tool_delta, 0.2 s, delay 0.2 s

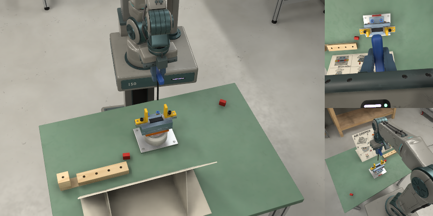R 12 952 948, 1 100 1, 95 -1 32, 17. Base. Camera 1292, 2 76 65, 100 -3 0

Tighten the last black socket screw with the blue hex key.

R501530505500500397483 B500500500
